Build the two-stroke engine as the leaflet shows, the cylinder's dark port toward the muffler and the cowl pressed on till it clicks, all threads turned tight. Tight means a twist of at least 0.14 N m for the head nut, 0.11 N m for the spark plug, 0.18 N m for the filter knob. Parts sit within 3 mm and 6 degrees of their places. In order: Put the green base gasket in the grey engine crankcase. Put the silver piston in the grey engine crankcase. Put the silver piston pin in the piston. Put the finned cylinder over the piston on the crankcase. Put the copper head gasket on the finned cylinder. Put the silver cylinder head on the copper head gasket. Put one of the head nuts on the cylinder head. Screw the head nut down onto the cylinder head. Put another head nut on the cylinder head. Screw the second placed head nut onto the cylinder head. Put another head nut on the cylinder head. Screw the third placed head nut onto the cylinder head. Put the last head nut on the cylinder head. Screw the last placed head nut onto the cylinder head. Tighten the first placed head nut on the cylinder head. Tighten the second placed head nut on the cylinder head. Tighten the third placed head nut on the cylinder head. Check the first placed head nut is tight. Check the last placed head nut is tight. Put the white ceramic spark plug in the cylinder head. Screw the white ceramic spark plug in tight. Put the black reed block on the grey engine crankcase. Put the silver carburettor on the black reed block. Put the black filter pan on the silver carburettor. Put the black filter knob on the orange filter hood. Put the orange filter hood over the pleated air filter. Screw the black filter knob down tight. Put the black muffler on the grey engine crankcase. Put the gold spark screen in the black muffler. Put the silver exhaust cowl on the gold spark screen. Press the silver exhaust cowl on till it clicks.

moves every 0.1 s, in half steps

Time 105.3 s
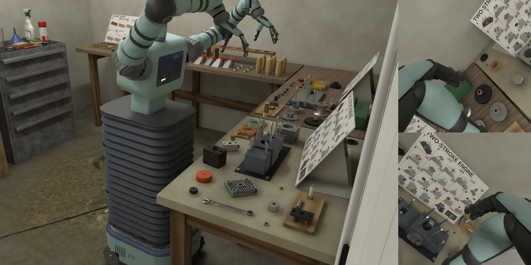C524 R541569593500600500586500449081t513490603i518589604m503590605e475527545 L587573691500600500414500551081t513510603i518411604m503410605e537573753

R496498499 L496496499
Lm500501500
Li498500500m500516499
Li497500500m500537488
Li496500500m501547468
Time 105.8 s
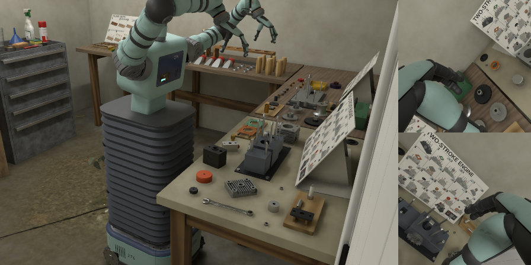C524 R541569593500600500586500449081t513490603i518589604m503590605e475527545 L587573690500600500414500551074t513510603i516411604m503437600e537573753

Li497500500m502536463
Li498500500m501517472
hold
Lm500502494
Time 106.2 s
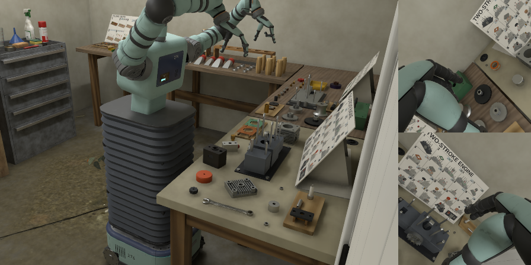C524 R541569593500600500586500449081t513490603i518589604m503590605e475527545 L587573691500600500414500551061t513510603i513411604m505463566e537573753

Lm500500496
L494518492
L491550481502498499500
L491576474
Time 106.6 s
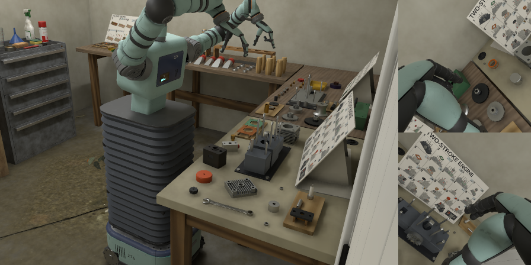C524 R541569593500600500586500449081t513490603i518589604m503590605e475527545 L587581688500600501413500550061t513511603i513411604m505463563e537575754

L491590468502498499500
L490594465503498497500
L488596465503498497500
L487596467502498499500
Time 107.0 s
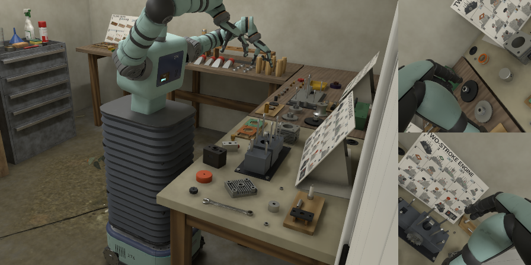C524 R541569593500600500586500449081t513490603i518589604m503590605e475527545 L585603680502600504412500548061t513511603i513411604m505463562e536581755

L487596467502498499500
L488596465e513506491
L490596464501498496500
L490596465503498497500e529476480
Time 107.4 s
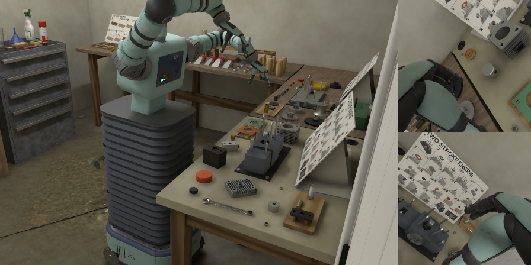C524 R541569593500600500586500449081t513490603i518589604m503590605e475527545 L583626673503600506412500547061t513511603i513411604m505463562e539580753

Re504502501 L491596468502498499500e537520474
L491596468501498498500e537588474
L490596465501498496500e528624471
L490592465503498497500
